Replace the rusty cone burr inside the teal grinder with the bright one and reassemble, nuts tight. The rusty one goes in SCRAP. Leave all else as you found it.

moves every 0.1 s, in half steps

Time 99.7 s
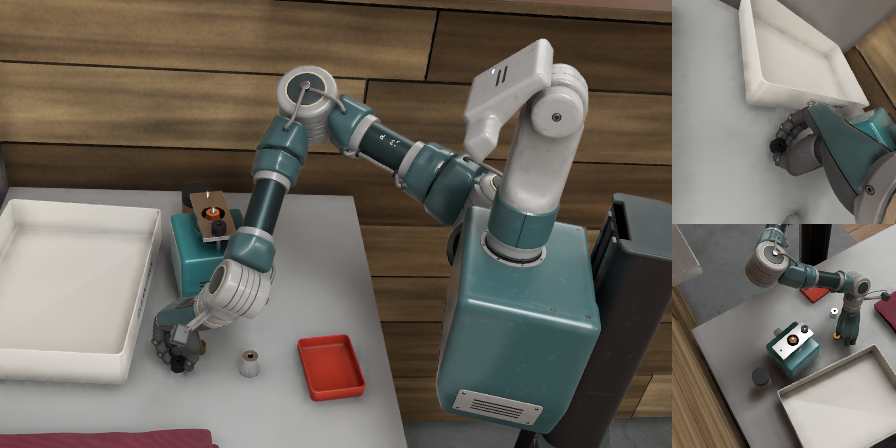C537 R459734466499600499417500556019t513529624i524565625m505560625r490543556l478542551e504645521

Rt500499499i500502500m500503500
Rt500499499i500503500m500503500
Rt500495500i500506500m500507500r500499501l500499501
R503500497t501493500i500508500m500509500r500500503
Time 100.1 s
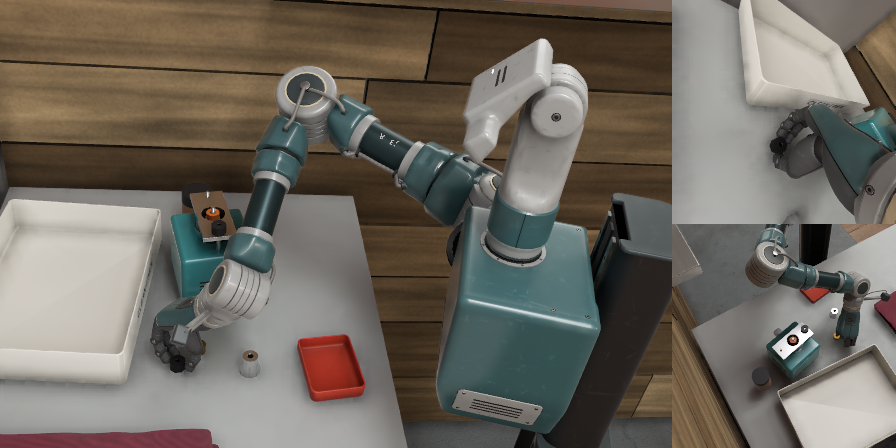C537 R459734466499600499417500556024t513527624i524568625m505564625r490543556l478541551e504645521

Rt501494501i500504500m501508501r500499504l500499504
Rr500497505l501499504
Rr500498506l501499506
hold
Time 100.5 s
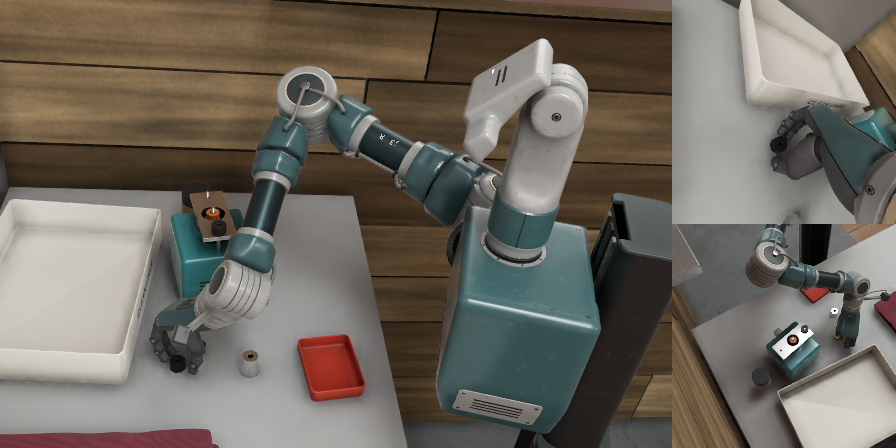C537 R459734466499600499417500556036t514521625i524573625m506572625r490540563l479540557e504645521

R500496497t501500500r500501503l500499504
R500488497r500500502l500500502
R500468500501504501500t501502500m500499500l500500501
R501442501501510501500t501508499i499497500m500496499r500499500
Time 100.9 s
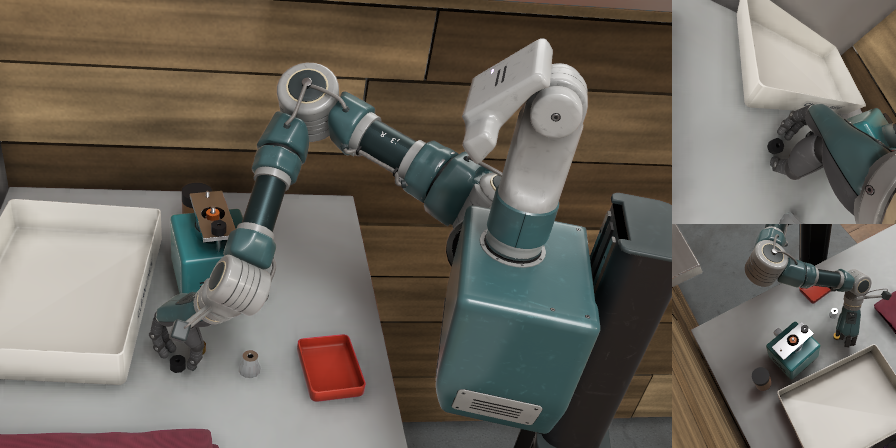C537 R459731466499600500417500556036t515522625i524573625m506572625r490540566l479539559e505644521

R503416506501524499500t500503500i500498500m500497500r499500500
R504398513501544499500t500506499i500497500m500497499
R505390520501568499500t499498500m500500501
R505386526501590499500i500499500
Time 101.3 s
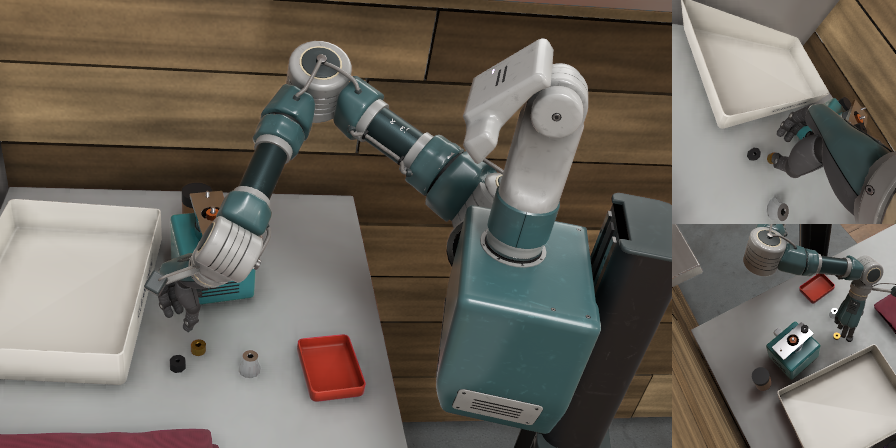C537 R460710469499600500442500582028t515527624i524569625m506569625r490540566l478539559e507634521

R506388530501602499500m500501500r501500500e502430459
R508390531503608497500e511404445
R509400533503610497500e517402440
R509420530501612499500e511440454
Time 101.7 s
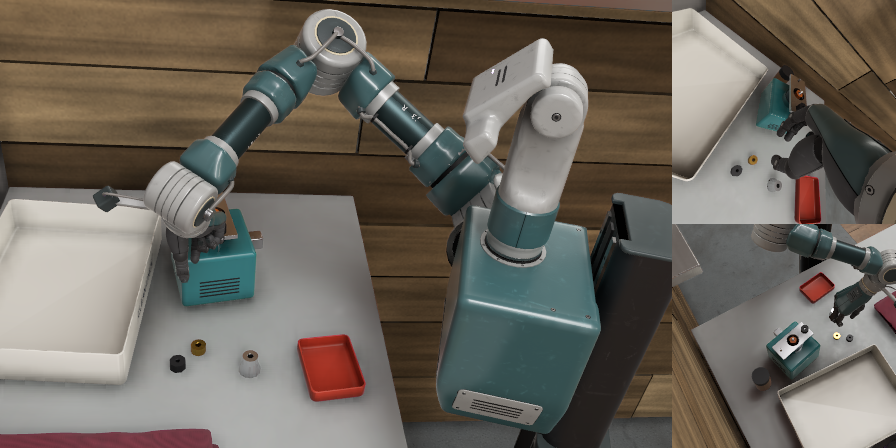C537 R462689476500600500512500599030t515524624i524569625m506570625r490540566l479539559e509618511

R509448533503612500500e501480477
R508474534503610497500e492510494
R508490534503610497500e490520507
R509498533501610499500e495522518
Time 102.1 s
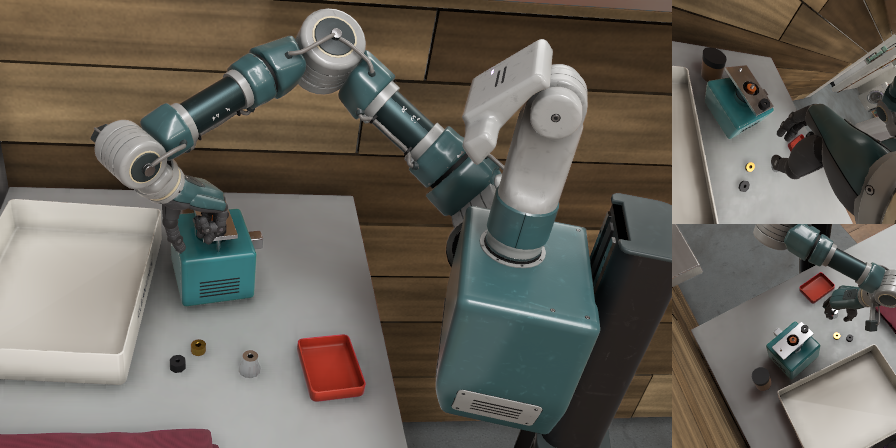C537 R463684483500600501578499563030t515524624i524569625m506570625r491540566l479539559e509617509

R511498531501610499500e504520530
R511498531501608499500e512524541
R511500531501608499500e520526553
R511500531501608499500e531520559
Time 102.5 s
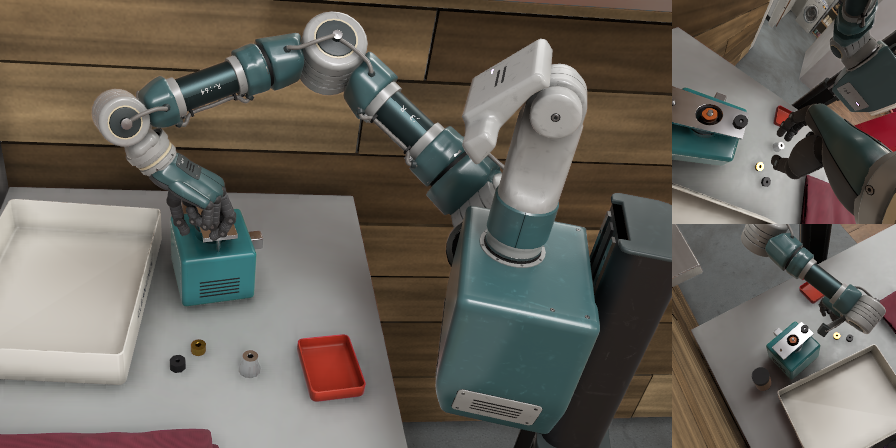C537 R465684490501600500600499493030t515524624i524569625m506570625r491540566l479539559e511621517

R511498531501610499500e544510563
R511496531501610499500e555516575
R512498530501608499500e566530587
R512500530500608500500e578538591
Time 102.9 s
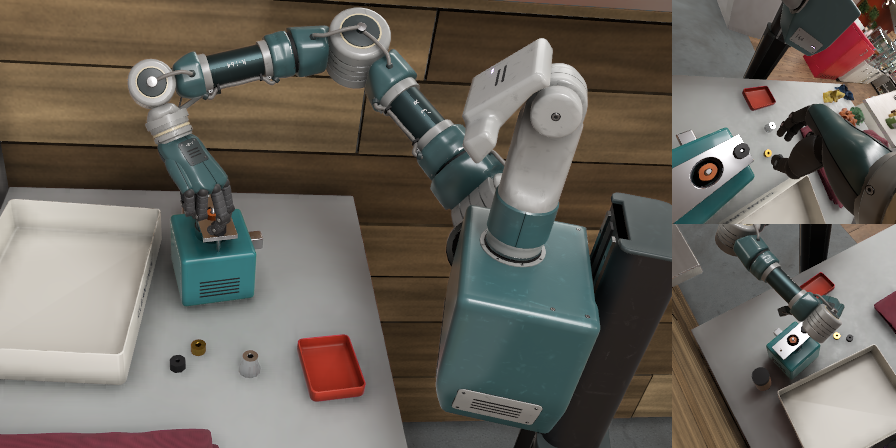C537 R466684496501600500574499433030t515524624i524569625m506570625r491540566l479539559e521624532

R511500531500608500500e590536586
R511496531501610499500e599534577
R511496529501606499500e599530566
R511498526500600500500e598532556
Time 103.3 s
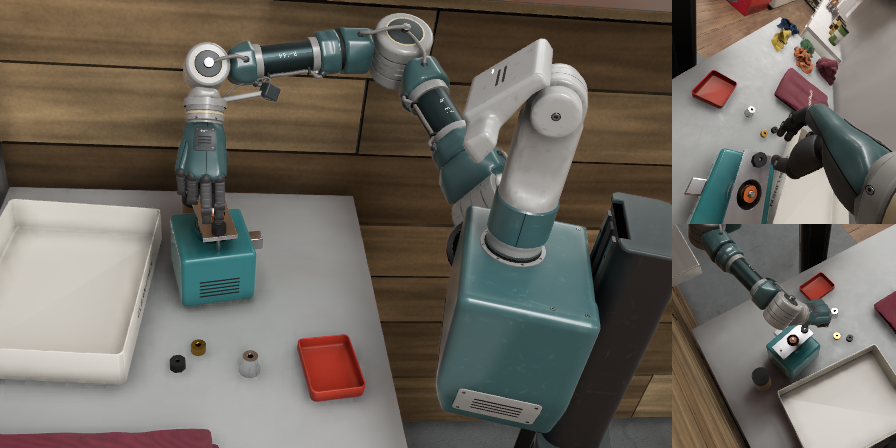C537 R468684503501600500500500400030t515524624i524569625m506570625r491540566l479539559e540630547

R509500521500588500500e587526542
R508506517500570500500e567528530
R505512511500548500500e545526521
R503518506500528500500e524522513
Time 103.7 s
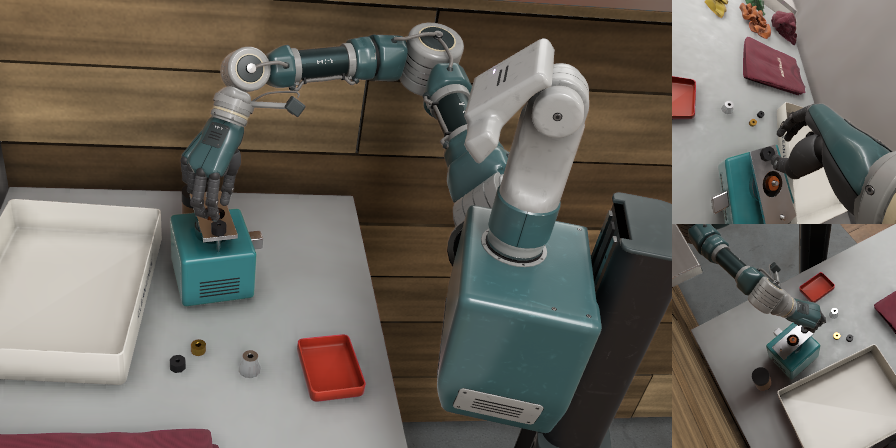C537 R470686507500600499457499410030t515524624i524569625m506570625r491540566l479539559e554636554

R501516501500512500500
R501512499500504500500
hold
hold
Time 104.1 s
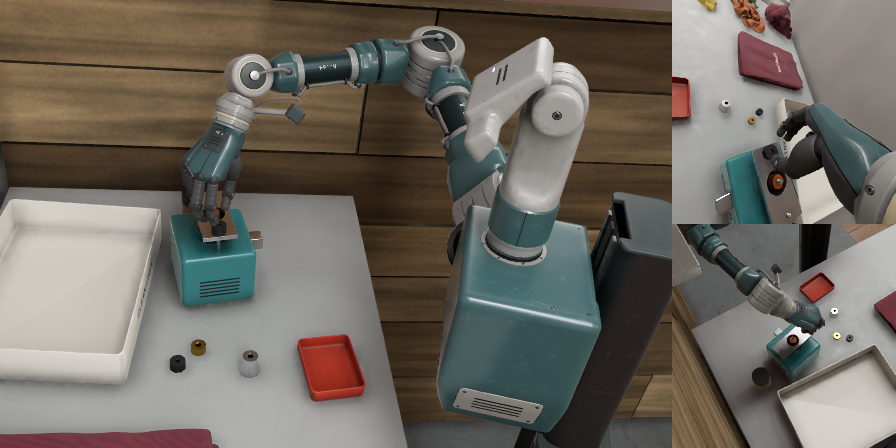C537 R469688507500600499454499411030t515524624i524569625m506570625r491540566l479539559e556637555

hold
R503502497
R503508497
R503518497
R501524499
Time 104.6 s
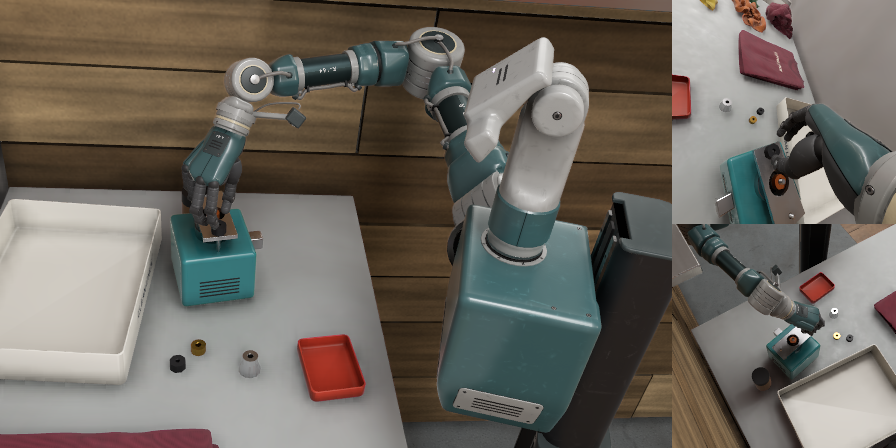C537 R470691507500600499454499411030t515524624i524569625m506570625r491540566l479539559e556638555

R501528499
R501524499t500502500i500498500m500498500
R503516497t500505500i500495500m500496500
Rm500496500
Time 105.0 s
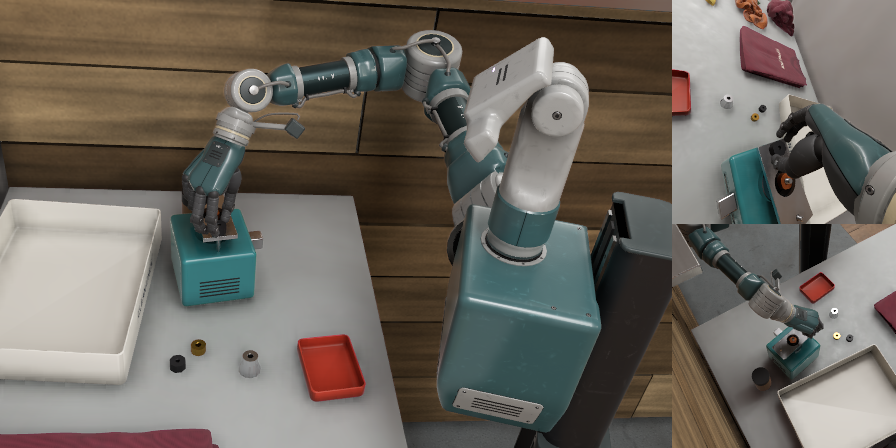C537 R470695508500600499454499411026t515526624i524566625m506567625r491540566l479539559e555639555

R502502496t500499500i500495500m500496500
Ri500495500m500496500
Ri500495500m500496500
Ri500495500m500496500
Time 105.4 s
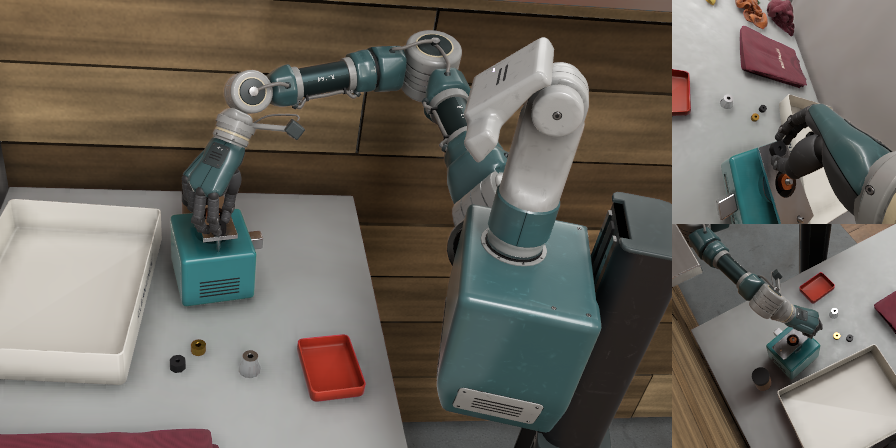C537 R470695507500600499454499411022t515524624i524560625m506562625r491540566l479539559e555639555

Ri500495500m500496500
Ri500499500m500496500
Rt500502500i499498500m501500500
Rt501511498i499495498m500497498r500500499
Rt502519496i498491497m499494497r500500497l501500497
R501500499500478500500t501517496m499493497
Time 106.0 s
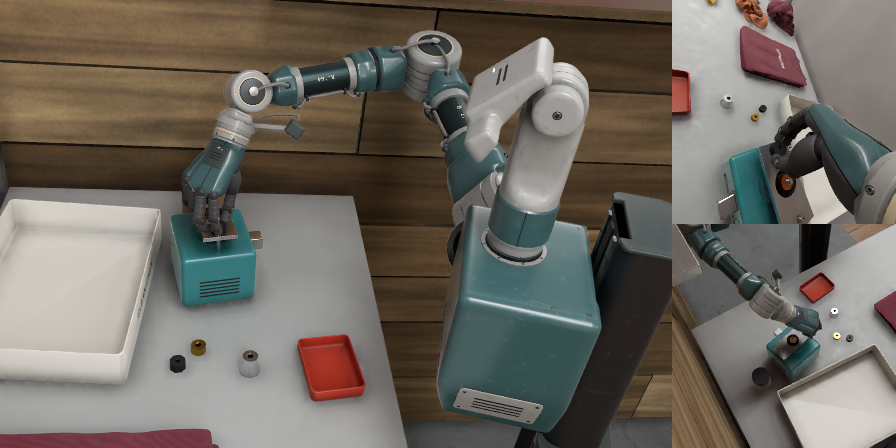C537 R470695507500600499455499411018t515526624i524558626m506560625r491540564l479539558e555639555

R504500499501436501500i498491497m500493497r500500497
R503500497501402501500r499500497l500500498
R504500499500388500500i498489496m500492497l500500498e405498464
R504500499500386500500t501517495r500500497l500501498
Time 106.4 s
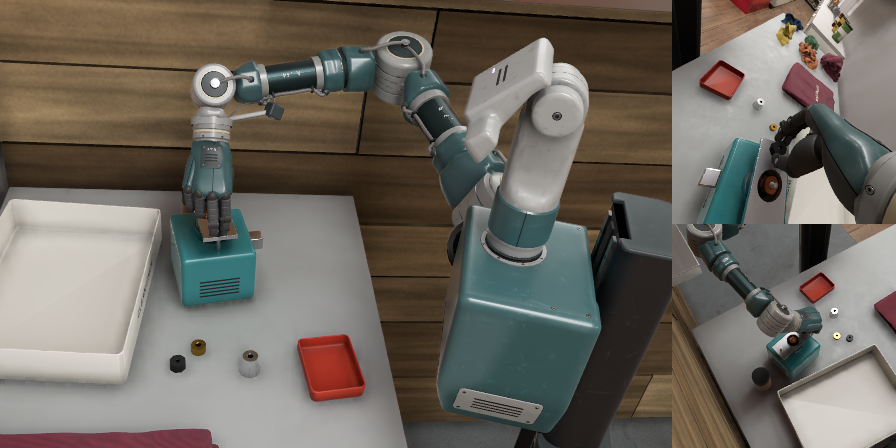C537 R470695507501600499518499402018t515526624i524559626m507560625r490540561l479539555e542639551

R506500500501386501500t501518495i498488496m499491496r500501497l501501498
R504500502500386503500l500501498e416494450
R504500502500386500500t501517495i498489496r500501498l500501498
R504502502500386500500r500501498l500501498
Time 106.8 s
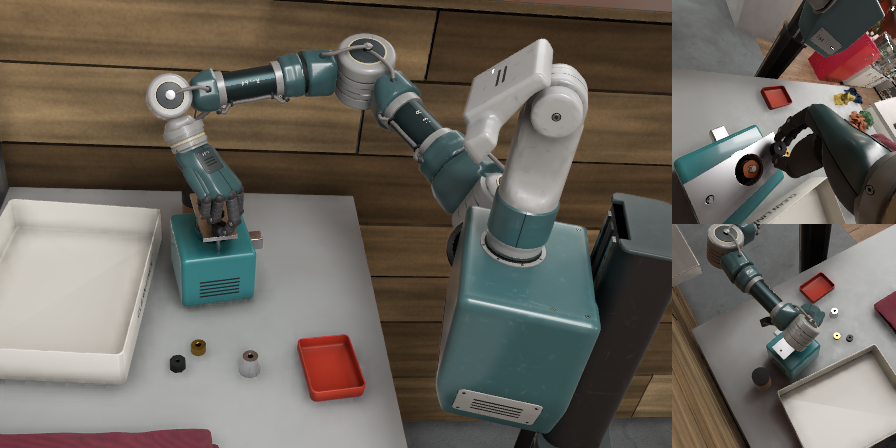C537 R471695507501600499583499444017t514526624i524558626m506560625r490541558l478541552e526638542

R503502503501386501500e449486455
R503502503501388501500e461470457
R501502501501388501500m500492497r499501499e474454458
R501502501501386501500e487458469
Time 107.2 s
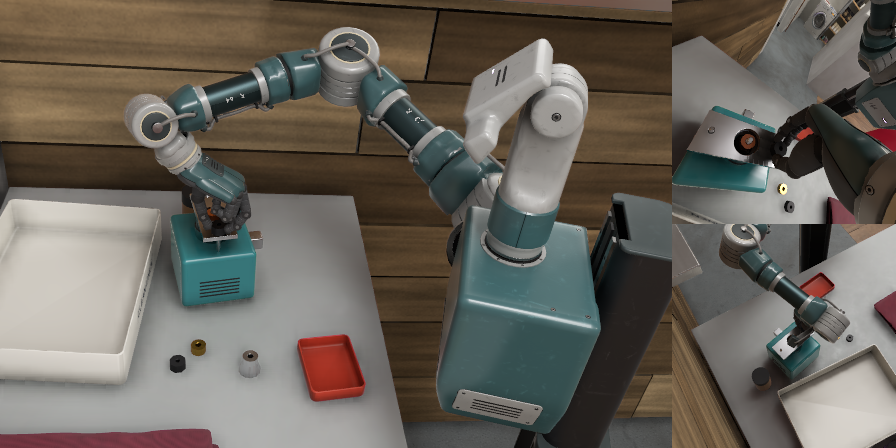C537 R471695508501600500600499508017t514526624i524557625m506559625r490542557l479541551e518633533

R501502501500386503500e500460480
R501502501499386501500e512458489
R501502501499386501500
R500502500499386501500t503519495i498491497r500501499l500500499
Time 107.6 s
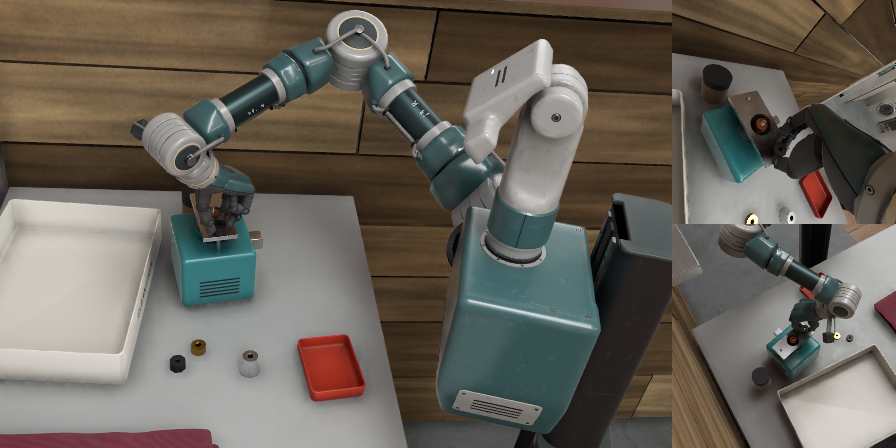C537 R470695509500600500558500582017t514525624i524557625m506558625r490542556l478542551e520625531

R500502500500386503500e540486528
R501502499500386503500
R500502497499386501500
R500502497499386501500
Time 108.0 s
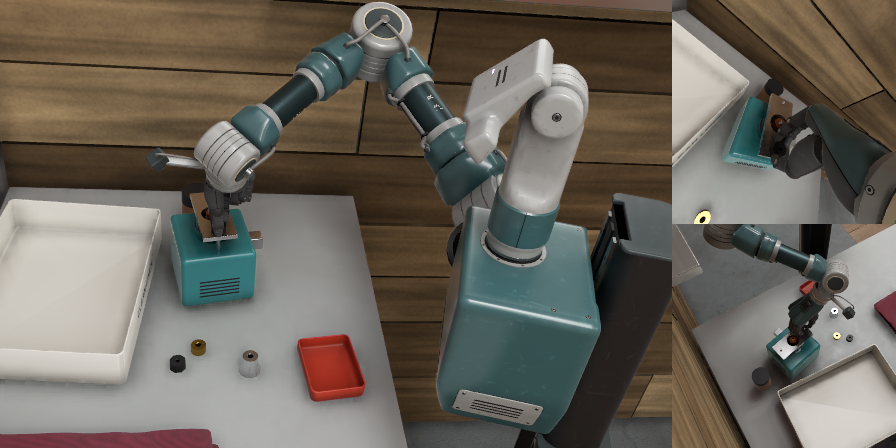C537 R470694509500600501484499599018t515525624i524557626m506558624r490543555l478542551e529623538

R500502494497386503500
R502502493497386503500
R502502493497386503500
R503502492497386503500t500510498i499495498m500497499
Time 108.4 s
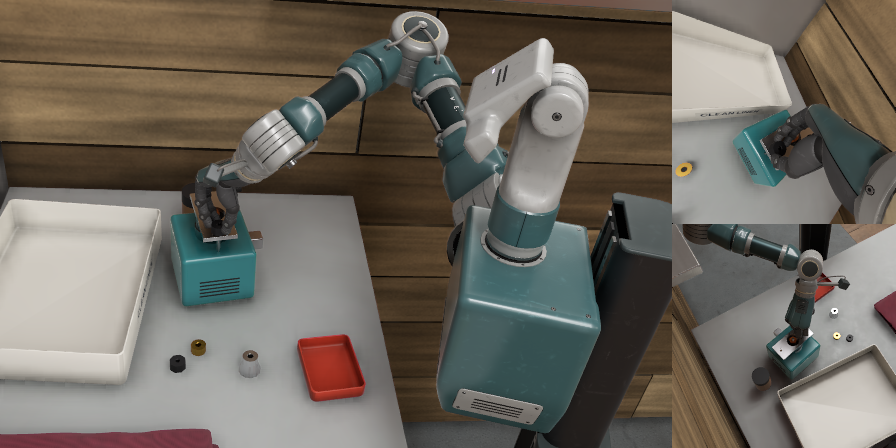C537 R469695509500600500425500567017t516526624i525557626m506558625r490543555l478542551e546630550

R503500492497388503500t500499500i500499500m500499500
R503500492498410504500i499500500m500501500
R503500494498448504500t500497500i499501500
R503500494499502501500t499498500i499501499m500502499
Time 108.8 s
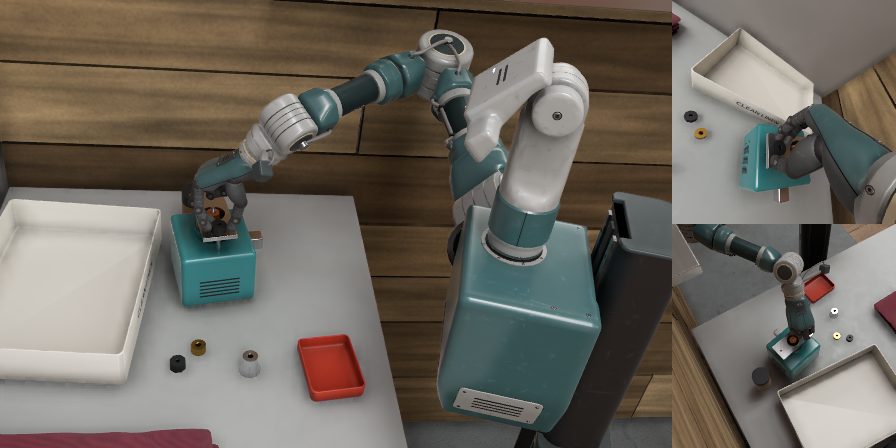C537 R469695509500600501401499512022t516523624i525561626m506561625r490543555l478542551e560639556

R504500496499558499500t500497500i500501499m500502500e465496492
R504500496499596499500t500496500i500509499m500509500r500499504l500499503
R504500499500610500500t500499500i499511499m500509500
R504498499501614499500t499502500m500507500r500498507l501498506e404454451
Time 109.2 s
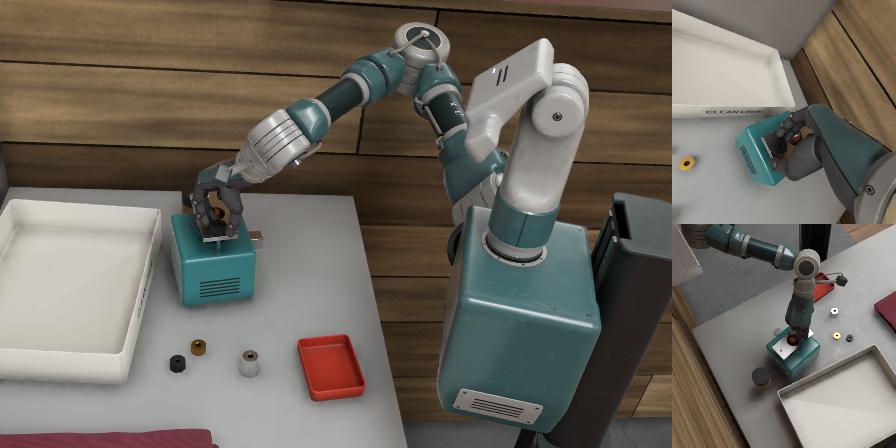C537 R470695509499600500427500569034t516521624i524570625m506569625r490542559l478540553e548635552

R504498499501614499500t499504500i499502500m500502500r500499503l501499503e402452441
R501498499503614497500m500499500r500500502
R503498500503614497500i500498500r500500502l500500502e418476440
R503500500500614497500e429484443
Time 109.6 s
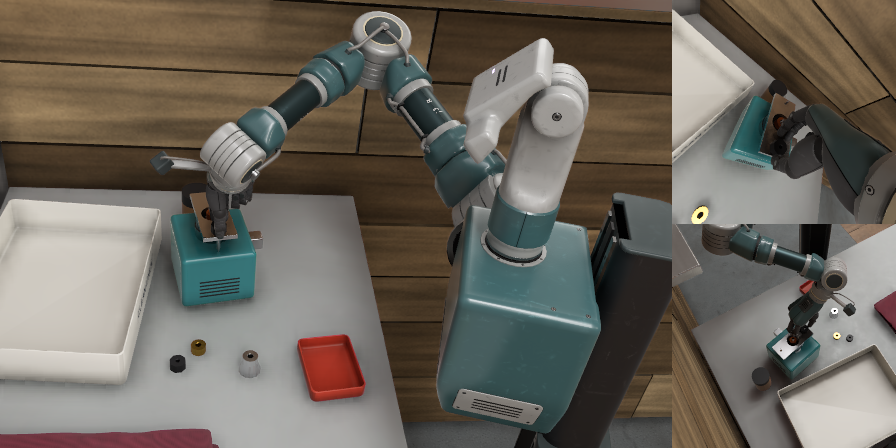C537 R470695509500600500497500600031t515524624i523570625m506570625r490541563l478539557e530628541

R501498499501614499500i500499500r500500502e442486448
R503498497501614499500r500500502l501500502e452480449
R503498497501614499500
R503496497501614499500e471506475
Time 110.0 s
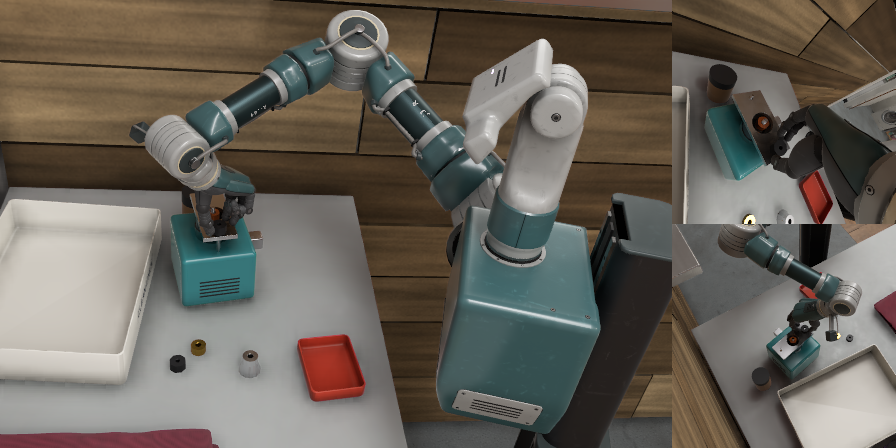C537 R470695508500600501568500573030t515524624i523569625m506569625r490541565l479539559e520625531

R501500499501612499500r500499501
R500500497501612499500
R502500496501612499500e500520511
R503498497500614500500
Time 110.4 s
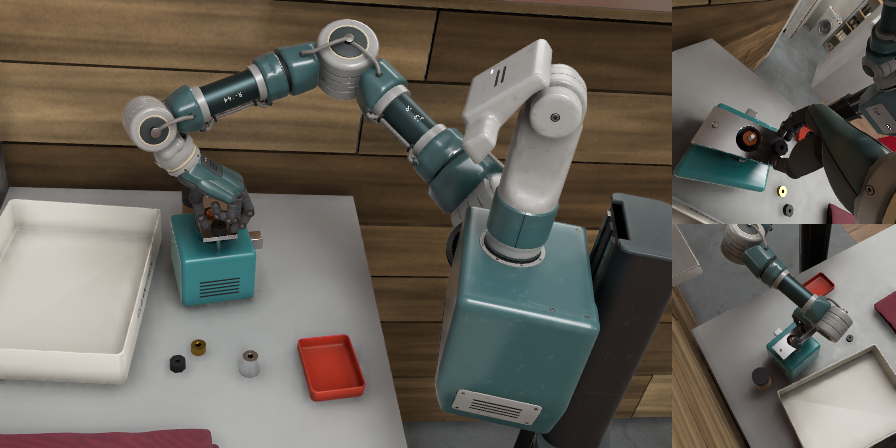C537 R470695508501600501600499504030t515524624i523569625m506569625r490540566l479539559e517629531

R503498497500612500500
R503498497500612500500
R502498496501612499500
R502498496501614499500
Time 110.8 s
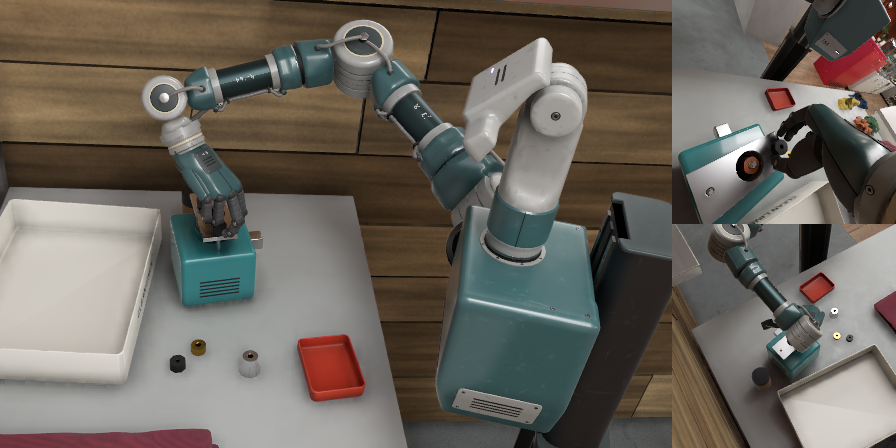C537 R470695508501600500574500433030t515524624i523569625m506569625r490540566l479539559e524631538

R502500496500612500500e575532561
R502498496500612500500t500505500i500496500m500496500
R502500496500612500500
R500498494500612500500t500505500i500496500m500496500e596524549
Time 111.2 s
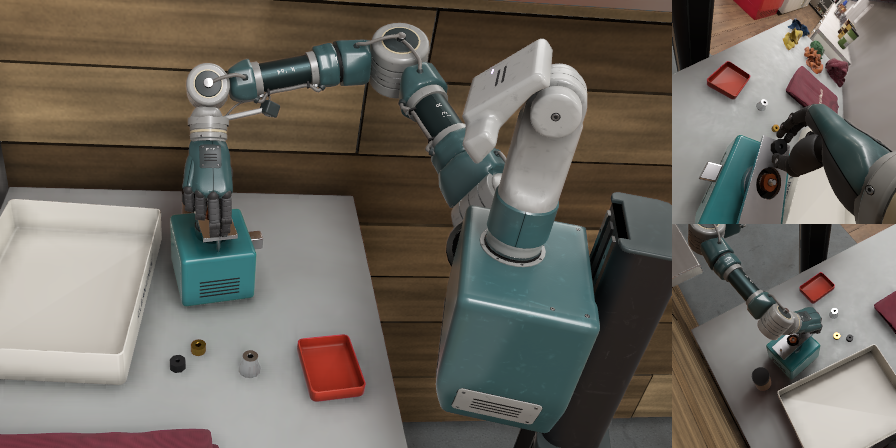C537 R470695508501600500505500400024t515527625i523566625m506566625r490540566l479539559e540635549

R499500493500612500500t501500500i500496500m500496500
R499498493500594500500i500496500m500496500e577528532
R502496493500552503500i500496500m500496500
Ri500496500m500496500
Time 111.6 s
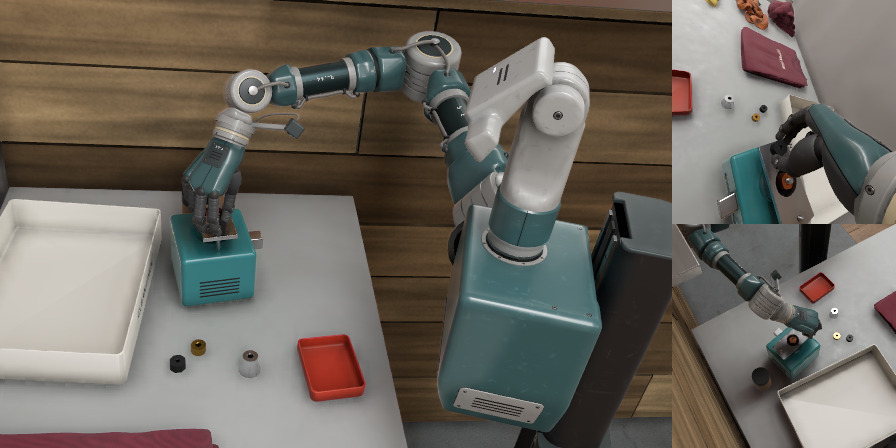C537 R470695507500600499454499411022t515525625i523562625m506562625r490540566l479539559e555640555

Ri500496500m500501500
Ri500495500m500501500
R501500499500496500500t500508498i500499499m500498499
R503500497503462500500t501515496i499497498m500494498r500500498l500500498
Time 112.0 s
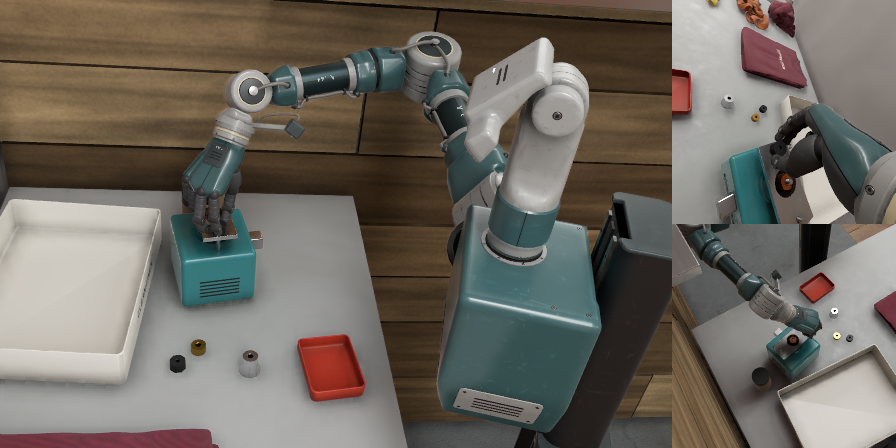C537 R470695507500600499455499411021t515525625i524560626m506562625r490540566l479539559e555640556

R503500497503420500500t501516496i499496498m500493498r500500497
R503500497501392501500t501514497i499493498r500500497l501500497
R503500497499386501500m499494498r500500497
R506500497499386501500t500516496i499492497m499493497r500500497l501501498
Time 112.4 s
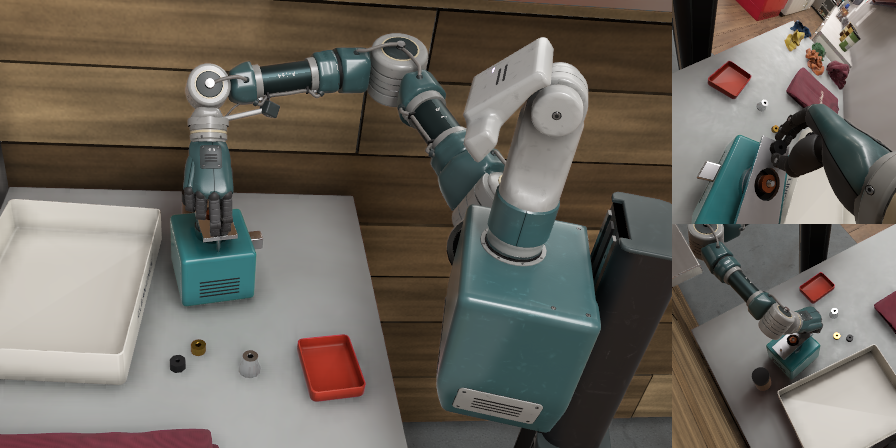C537 R470695507500600499527499404019t516527625i524561625m506560625r490540562l479539556e540640551

R506500497500386500500t500518495i498491497r500500497l500500498e411494450
R506500500501386501500t500519495m500493497r500500497l500500498
R506500500501386501500l500500498
R504502502501386501500r500501497l500501498e442492453
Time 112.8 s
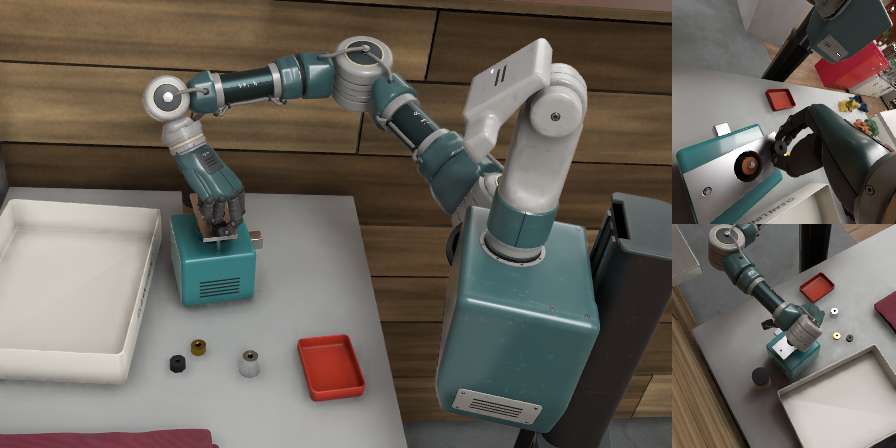C537 R471695508500600499581500442018t516527625i523560625m506560625r490540559l479540554e525639541

R504502502503386500500e452474452
R504502502503386500500e467454454
R504502502503386500500r500501499l500501498e478456463
R503502503501386501500e491454470
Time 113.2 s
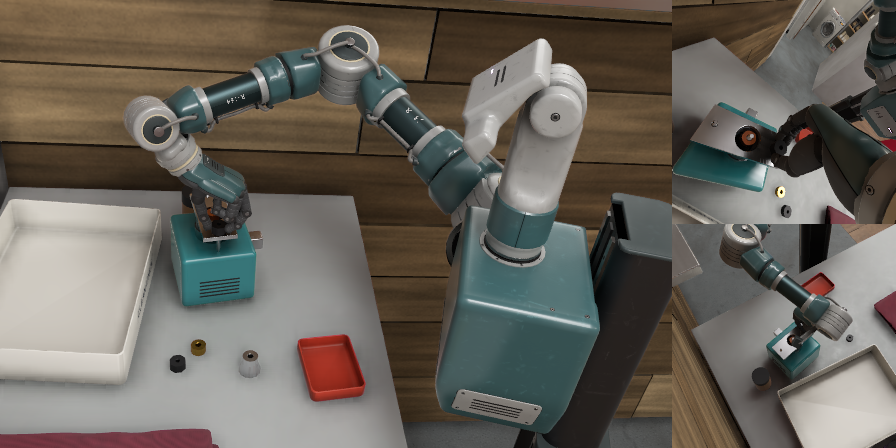C537 R471695508500600500597500525018t516527625i523560625m507560625r490541557l478541552e518632533

R503502503501386501500e503458483
R503502503501386501500t500519494r499501499
R503502503501386501500
R501502501499386501500e535484522
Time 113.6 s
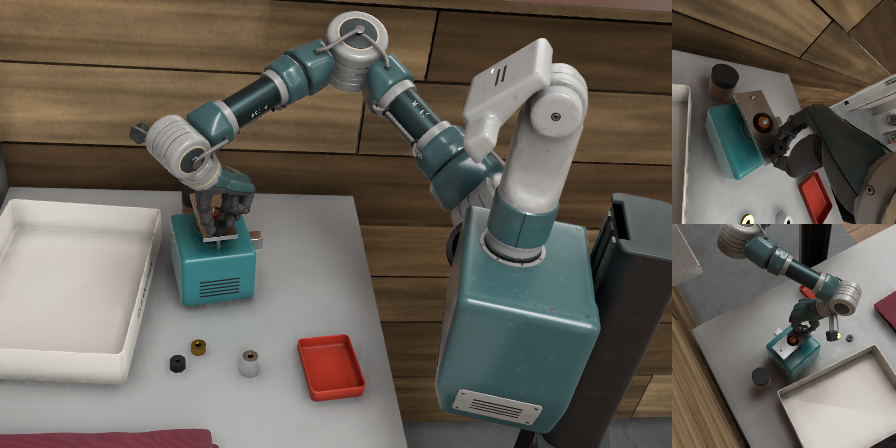C537 R470695508500600500551500586018t516526625i523559625m507560625r490542556l478541551e520626532

R501502501500386503500
R500502500500386503500
R501502499500386503500
R501502499500386503500
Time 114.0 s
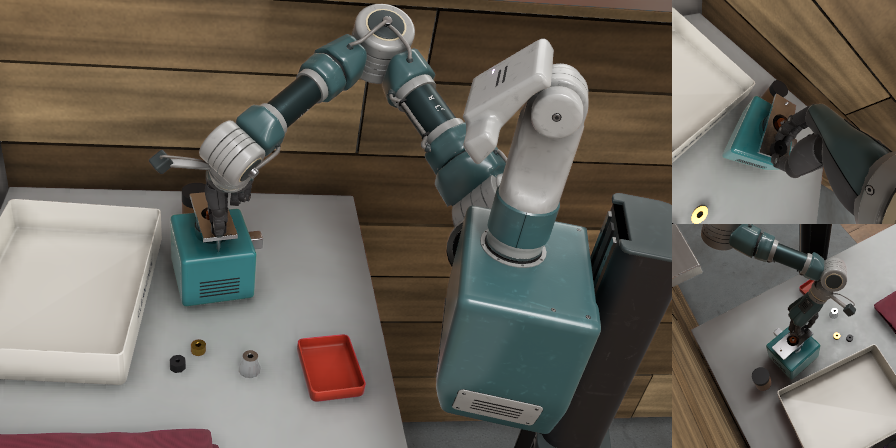C537 R470695509500600500486500599018t516526624i523560625m507560624r490542556l478541551e531624539

R500502497500384503500
R502502496500384503500
R500502494498386504500t499516496i499494498m499495498r500501500
R502500493497388503500t499506499i500498499m500498499
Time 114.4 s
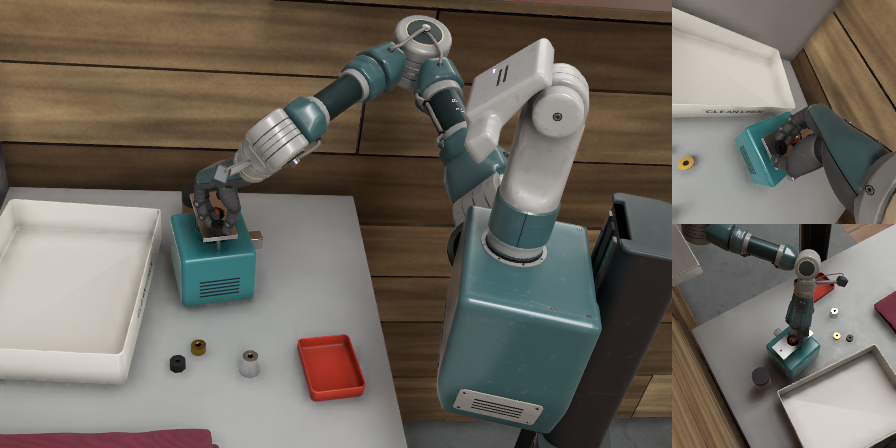C537 R469695509500600500415500553019t516527624i523560625m506560625r490542556l478541551e548632551

R502500493497392503500t500499500i499500500m501500500r500499500e590552539
R502500496498424504500t500498500i500501500m500501500r500499500
Rt500498500i500501500m500501500
R503500494499526501500t500498500i500502500m500502500e492504500
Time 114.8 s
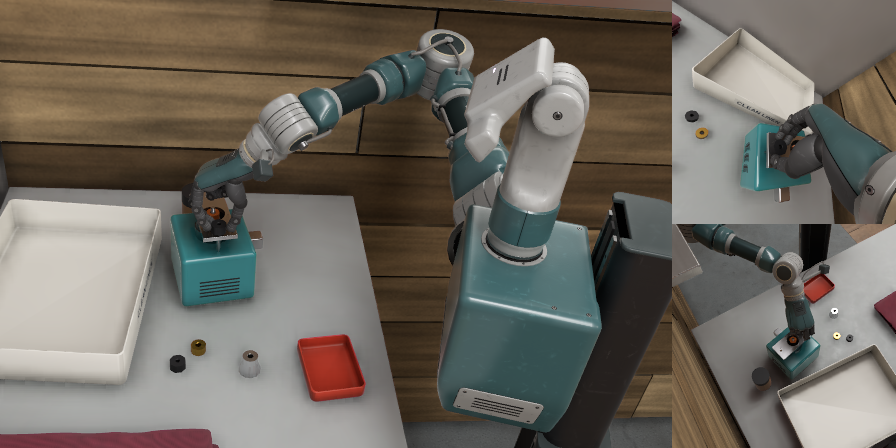C537 R469695509500600500401500514023t516524625i524563625m507562625r490542556l478541551e560639556

R504500496500574500500t500496500i500505500m500506500r500500501l500500501
R503498497501604499500t500498500i500507500m500507500r500500503l500499503
R503496500501614499500t499501500i500505500m500506500r500499504l501497504
R503498500501616499500r500499507l501498505
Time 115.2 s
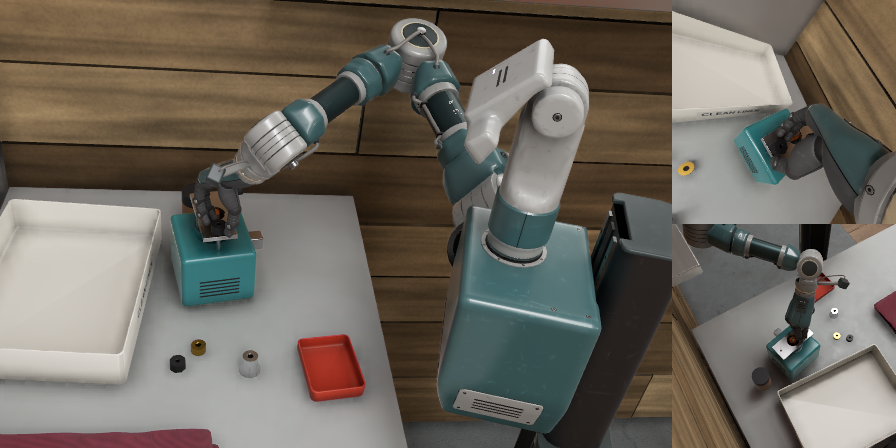C537 R470695508500600499433500574031t515523625i524569625m507569625r490541560l478539554e546633551

R504498499503614497500m500501500l501499503e404460440
R504498499503614497500r500500504e411462436
R503496500503614497500r500500502l500500502
R501498499501614499500r500500502
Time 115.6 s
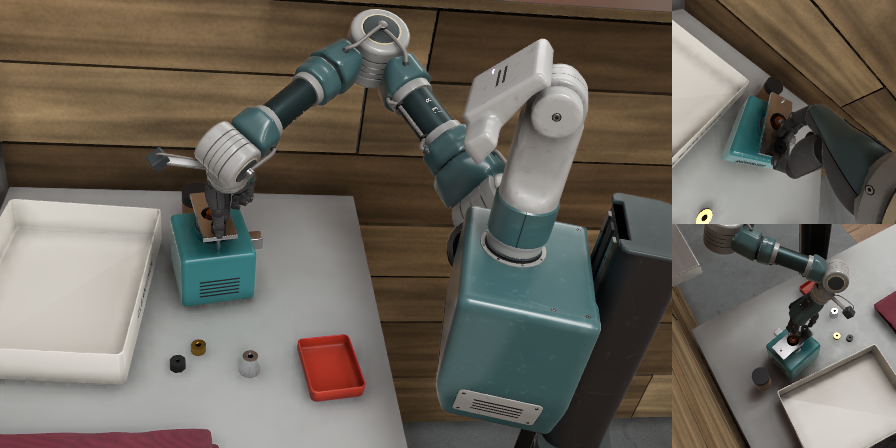C537 R470695508500600500495500600031t515524625i523569625m507570625r490540565l479539557e529627539

R501500499501614499500e443494452
R503500497503614497500l501500502e454490455
R503498497503614497500e464486460
R503498497501614499500
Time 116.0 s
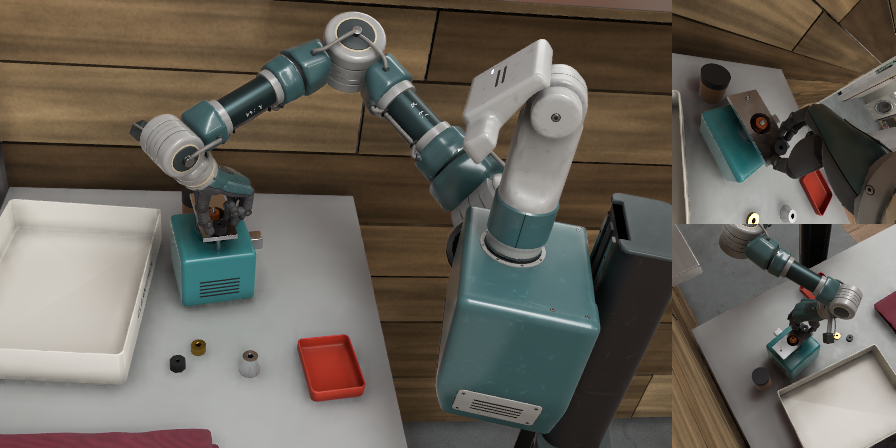C537 R470695508500600501574499567031t515524625i523569625m507570625r490540566l479539559e519625531

R501498499501612499500
R501500499501612499500e493520504
R500498497500612500500
R502496496500614500500
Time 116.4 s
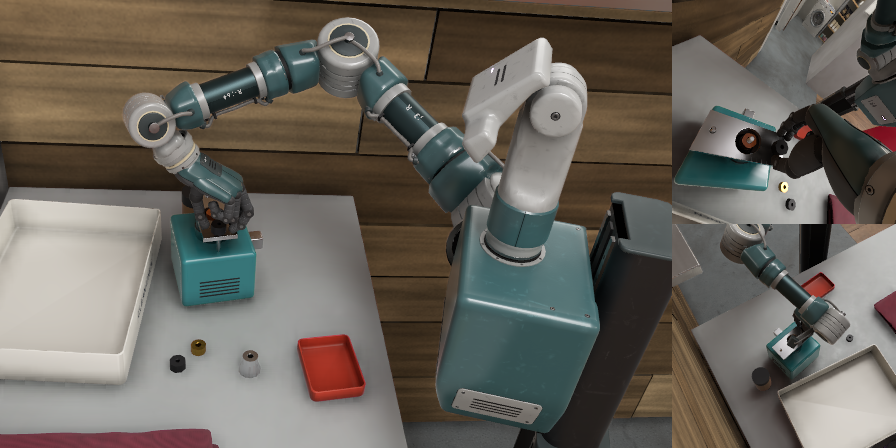C537 R470695508500600500600500496031t515524625i523569625m507570625r490540566l479539560e518628531

R503498497501612499500
R503498497501612499500
R502498496501612499500
R502498496500614500500e569530561
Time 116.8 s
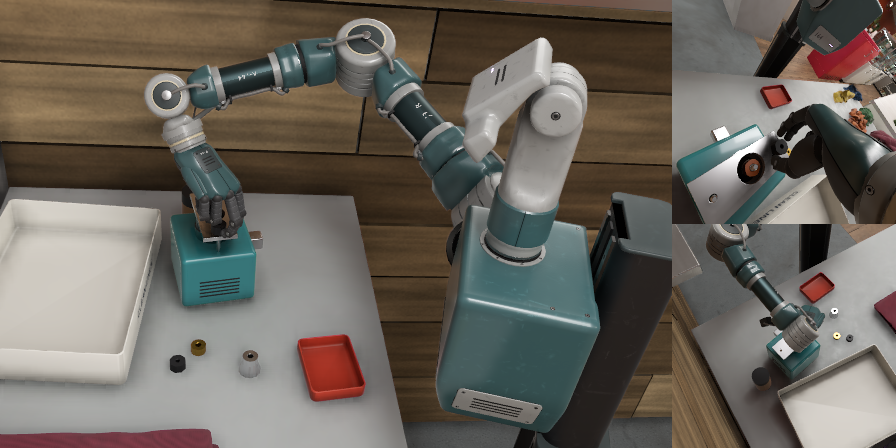C537 R470695508501600500575499434031t515524625i523569625m507570625r490540566l479539560e525631539

R502498496500612500500t500503500i500499500m500499500
R503500494500612500500t500506500i500495500m500496501e588532560
R502498493500612500500e593530555
R500498494500612500500t500505500i500495500m500495500
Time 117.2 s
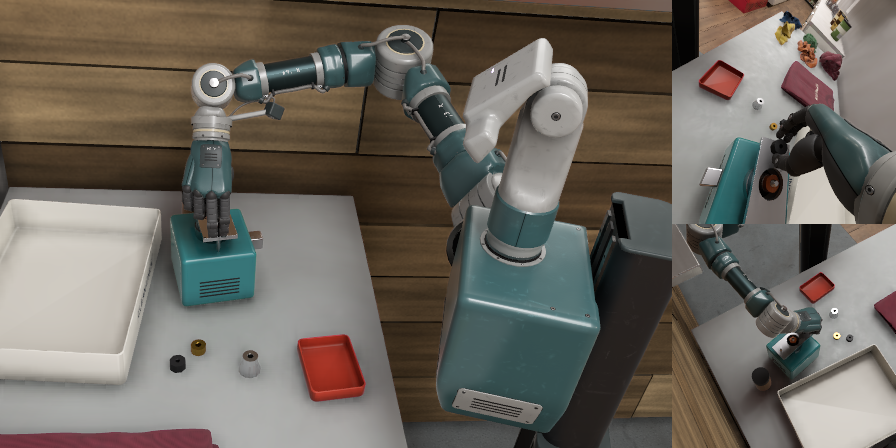C537 R470695508501600499497499400024t514527625i523565625m507566626r490540566l479539560e542636550

R500498494500610500500t501501500i500495500m500494500e594524538
R500498492501578501500i500495500m500494500
Ri500500499m500494500
R499498496501506501500t502506499i500499500m500498499
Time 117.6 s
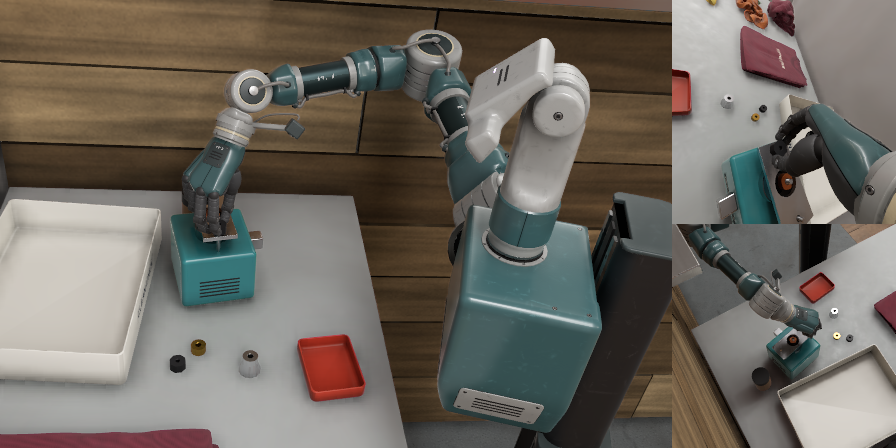C537 R470695507500600499455499411021t514525625i524562625m507560626r490540566l479539560e555639555

R500500497500500500500t502515497i499496499m499497498r500500498l500500499
Rt502521494i499493498m499496497r500500497l500500497
Rt502523493i499492497m499494497l501500497
R503498494501484501500r500500497
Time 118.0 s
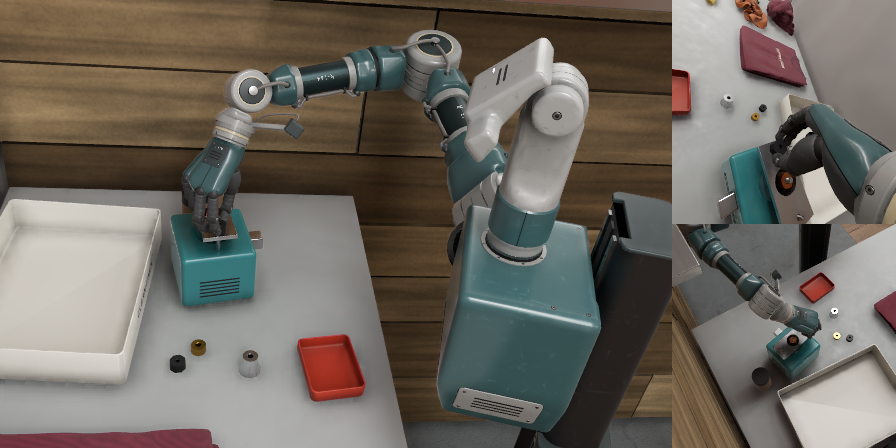C537 R470695508500600499455499411018t514528625i524561625m506560625r490540563l479539557e555639555

R504498496501444501500t503520494r500500497l501501497
R504498496501406501500
R504500496500388500500i498491497r500500497l500500498
R506498494499386501500t502519494r500501497l500500498
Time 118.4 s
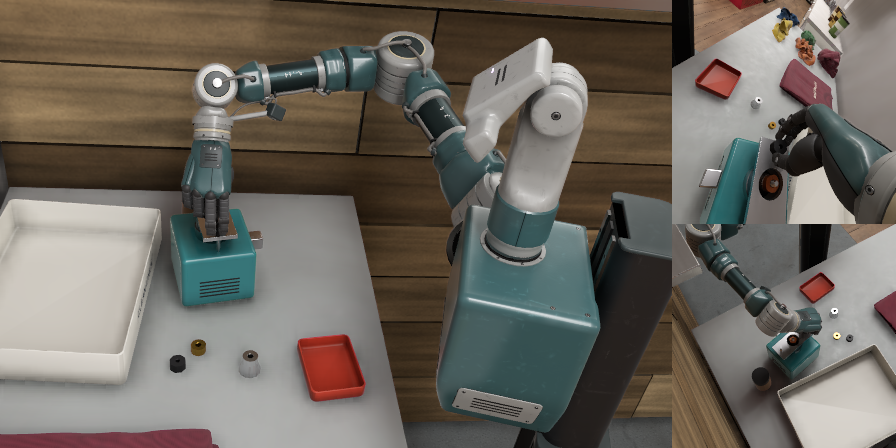C537 R470695508500600500514500401018t515528625i524562625m506560625r490540560l479540554e543639552

R507498496499384501500
R507500499500384500500e412494448
R507500499501384501500r500501498l500501499
R506500500501386501500
